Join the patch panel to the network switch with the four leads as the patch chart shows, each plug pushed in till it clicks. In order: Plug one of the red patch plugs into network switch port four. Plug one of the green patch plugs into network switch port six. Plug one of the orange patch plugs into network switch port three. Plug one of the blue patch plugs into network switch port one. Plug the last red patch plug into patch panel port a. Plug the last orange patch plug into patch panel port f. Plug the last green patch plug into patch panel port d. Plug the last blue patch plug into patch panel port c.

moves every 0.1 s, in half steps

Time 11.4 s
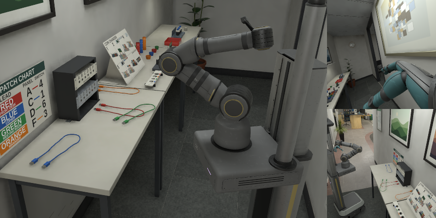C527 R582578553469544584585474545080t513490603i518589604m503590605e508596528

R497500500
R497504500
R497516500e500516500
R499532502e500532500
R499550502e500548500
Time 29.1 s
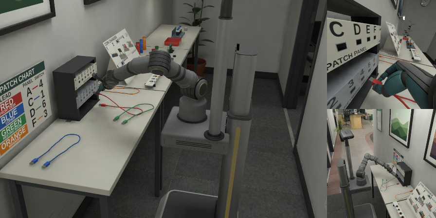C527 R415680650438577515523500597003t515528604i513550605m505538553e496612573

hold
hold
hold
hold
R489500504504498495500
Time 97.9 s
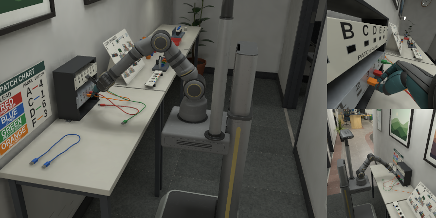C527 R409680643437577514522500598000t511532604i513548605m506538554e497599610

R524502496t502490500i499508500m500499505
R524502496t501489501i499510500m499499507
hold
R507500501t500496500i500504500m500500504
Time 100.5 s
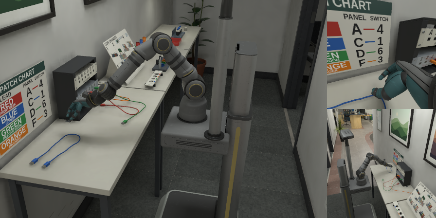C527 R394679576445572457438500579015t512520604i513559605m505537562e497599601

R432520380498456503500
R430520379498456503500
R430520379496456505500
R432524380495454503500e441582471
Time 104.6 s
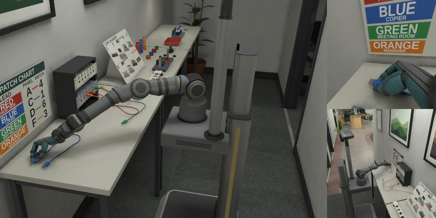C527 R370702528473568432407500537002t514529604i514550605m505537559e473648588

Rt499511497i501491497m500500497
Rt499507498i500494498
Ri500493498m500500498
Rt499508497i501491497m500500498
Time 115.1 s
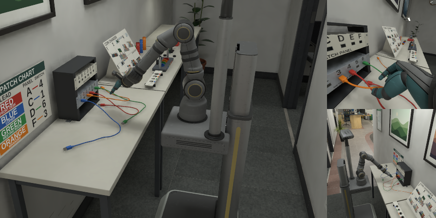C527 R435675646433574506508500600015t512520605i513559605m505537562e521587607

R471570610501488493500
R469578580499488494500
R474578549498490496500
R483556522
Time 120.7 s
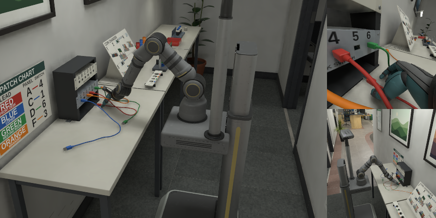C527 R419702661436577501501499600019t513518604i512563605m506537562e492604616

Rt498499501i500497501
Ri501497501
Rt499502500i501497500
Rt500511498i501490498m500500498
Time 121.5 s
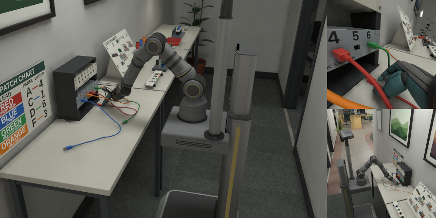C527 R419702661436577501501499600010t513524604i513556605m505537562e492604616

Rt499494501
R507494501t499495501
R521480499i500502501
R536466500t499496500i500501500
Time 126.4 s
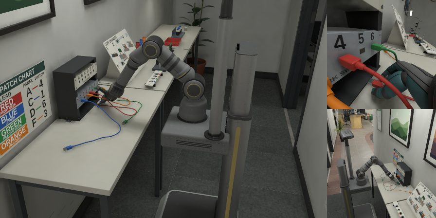C527 R414701662437577509515500599015t513520605i512559605m505537562e488607613

Ri500499500
hold
hold
Ri500499501
hold
Rt499498499
Ri501499500
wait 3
Rt500500501
hold
hold
Ri499500499
hold
hold
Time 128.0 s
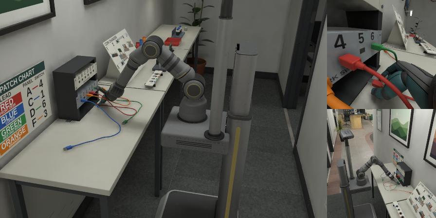C527 R414702662437577509515500599015t513520605i513558605m505537562e488607613

R499502502
Ri500501501
Rt499500500
hold
hold
hold
Rt498500500
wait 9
Ri499501499
hold
Rt498500499
hold
hold
Ri501500501
Rt498500500
hold
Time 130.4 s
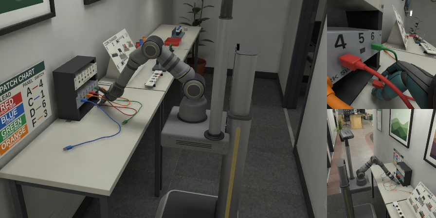C527 R414702662437577509515500599015t513520604i513559606m505537562e488607613

hold
Rt498500501
hold
hold
Ri499499500
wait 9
Rt498499499
hold
Rt499499499i501500499
hold
Rt499500500
hold
hold
Rt499500501
Ri499500501
hold
hold
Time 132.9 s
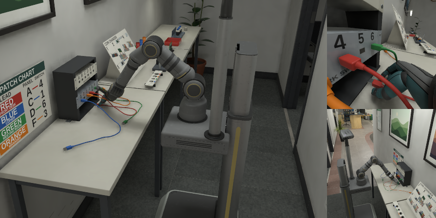C527 R414701662437577509515500599015t513520605i513559606m505537562e488607613

hold
hold
Ri500499500
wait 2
R497500500
R496500502
hold
Ri500500499
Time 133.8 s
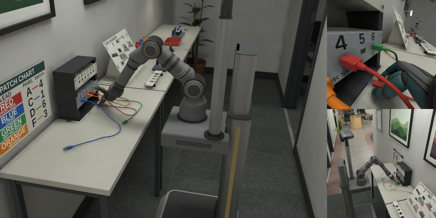C527 R414701662437577509515500599015t512520605i513558605m505537562e488607613

hold
hold
Rt500499500
hold
hold
Ri500501501
hold
hold
Rt500500499
Ri500499500
hold
hold
Rt500500501
hold
R500498500
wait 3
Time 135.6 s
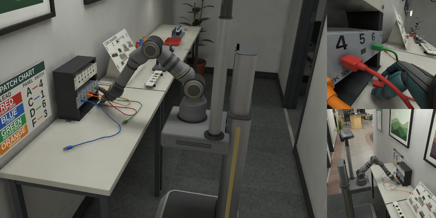C527 R414701662437577510515500599015t512520605i512558605m505537562e488607613

Ri499499499
hold
hold
hold
Ri500501500
hold
hold
hold
Ri500501501
hold
hold
hold
hold
Ri501499500
hold
hold
hold
Ri500499499
hold
hold
Ri499500500
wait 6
Ri500501500
hold
hold
hold
hold
hold
Ri500500501
hold
hold
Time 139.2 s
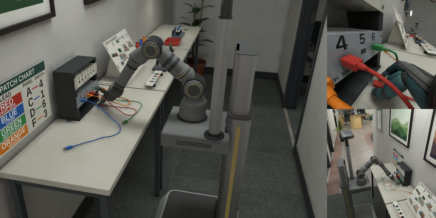C527 R414701662437577510515500599016t512520605i513559606m505537562e488607613

Ri500499500
hold
hold
Ri500499499
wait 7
Ri500501500
hold
hold
hold
hold
hold
R500498503t500503500
R500494503t500506500i500496501
hold
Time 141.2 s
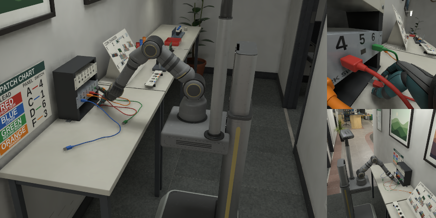C527 R414701662437577510515500599013t513522605i513558605m505537562e488607613

R500496500i500495500
Rt501506498i501494498
Rt500501499i500497499
hold
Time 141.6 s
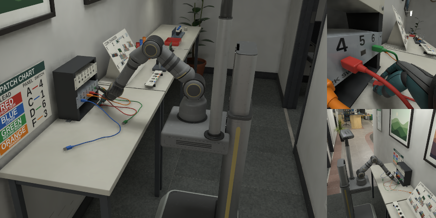C527 R414701662437577510515500599004t513527604i513552605m505537562e489606613

Rt500504499i500496499
Rt501515495i502486495m500500498
Rt502524490i504478490m500500497
Rt503523490i504478490
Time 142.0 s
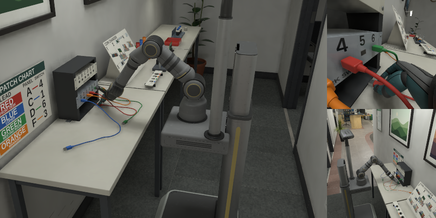C527 R414701662437577510515500599001t513529603i513550604m505537561e489606613

Rt503520492i504480491m500500497
Rt502518493i502482492
Rt502515494i502485494m500500497
R499502502t502511497i502489497
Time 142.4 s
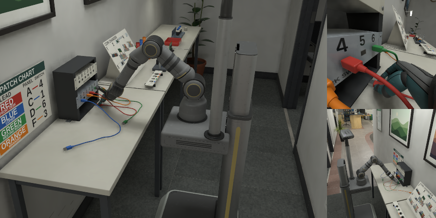C527 R414701662437577510515500599002t512529603i513550604m506537558e489606613

R499504502t501508498i501492498m500500497
R500506500t501505499i501494499
R502506501t501505499i501496499m500500498
R500506500500500500500t501504499i501497499
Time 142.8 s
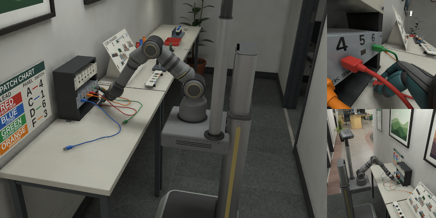C527 R414701662436577510515500599003t513528604i513551605m506537555e488607613

Rt500503499m500500501
Rt500502500i500498500m500500502
R499504502m500500503
Rt500502500i500498500m500500503
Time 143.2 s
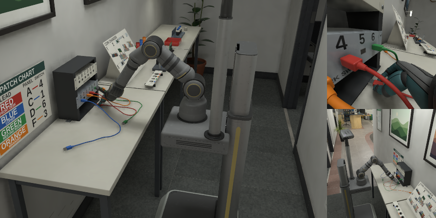C527 R414701662436577510515500599004t513528604i513552606m506537556e488607613

Rt500504499i500496499m500500503
Rt500510497i501491497m500500501
Rt501515495i502485495m500500499
Rt501517494i502484494m500500497
hold
Rm500500497
hold
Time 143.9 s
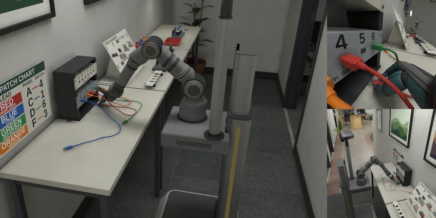C527 R414702662437577510515500599002t513529604i513550605m506537555e488607613

Ri503484494m500500498
hold
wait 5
R517492498t502518493i503482493m500501499
R535482495t502520492i503481492
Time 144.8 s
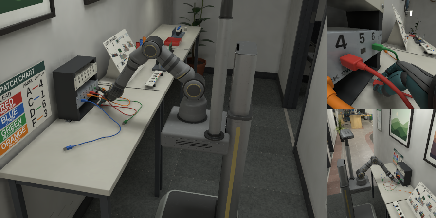C527 R414701662437577510515500599002t513529604i515550605m506537553e488607613

R563470488
R581460485500502500500
R595450480i500480491
R599440479
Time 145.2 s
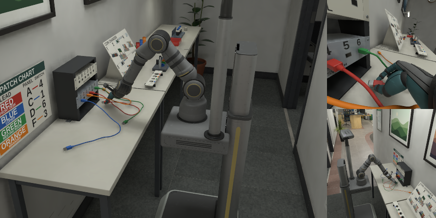C527 R426696659436577510516500599001t511530604i516550606m506538553e497598611

R597426475500502500500
R588414470500504500500
R562404457
R532398441
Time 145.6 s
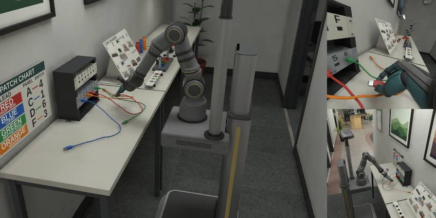C527 R441682654436576511518500598001t510530604i517550606m506538553e517588609

R493400425500502500500
R467406416498504499500
R450410412
R446414411
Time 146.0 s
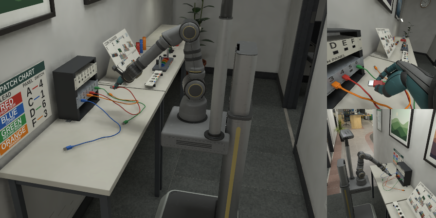C527 R438666641437576513519500598001t510530604i517550606m506538553e528586606

R443414411500502500500
R440416414500502500500
R427430427
R415448446500502500500
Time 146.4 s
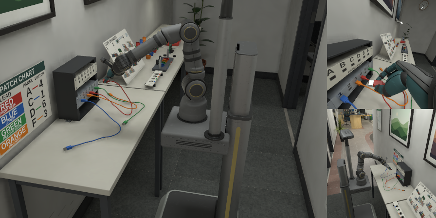C527 R428652627437576513521500598001t510530604i517550606m506538553e525586604

R405480475500502500500
R403506500500504500500
R415528514
R434536516
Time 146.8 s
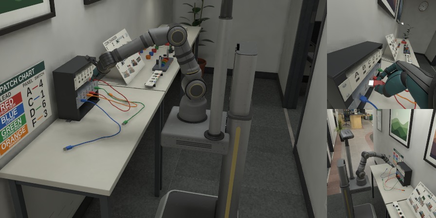C527 R413651624438577514522500597001t510530604i517550606m506538553e511590602

R462530513
R481516508
R495504503
hold
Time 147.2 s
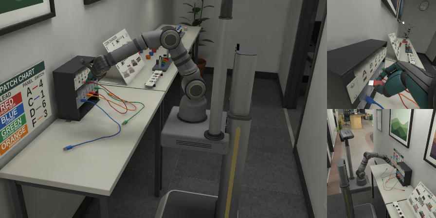C527 R408654625437577514522500597001t510530604i517550606m506538553e506593602

hold
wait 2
R502500504487506510500
R502500507477512520500
R504500508469518526500
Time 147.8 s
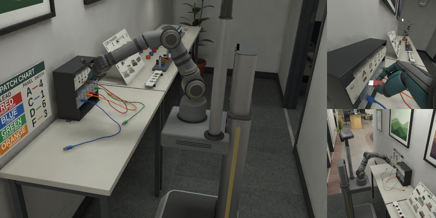C527 R408654625434574512525506597001t510530604i517550606m506538553e507592603

R502502507469518524500
R502502504478512515500
hold
hold
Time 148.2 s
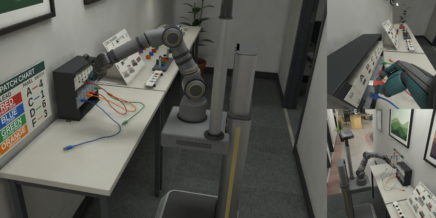C527 R408655626427568507531523592001t510530604i517550606m506538553e509591604

hold
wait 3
R499500502500508503500
R499502502500512503500
R499502502500512503500
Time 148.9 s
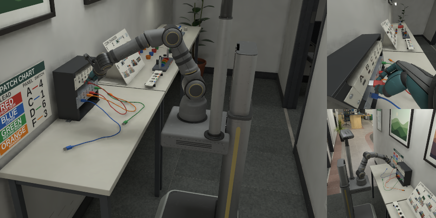C527 R408655626427567510533523591001t510530604i517550606m506538553e508592603

hold
hold
hold
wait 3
R492500501498504499500
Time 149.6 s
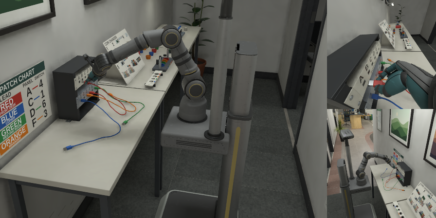C527 R408655626427567512536523590001t510530604i517550606m506538553e507592603

R483500502498508499500
R478500503498510499500
R479500504
R483498505
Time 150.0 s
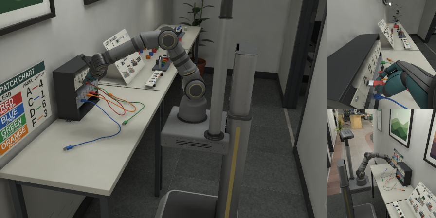C527 R405655626428568515540524589001t510530604i517550606m506538553e503594603

R485498506
R489498504
hold
hold
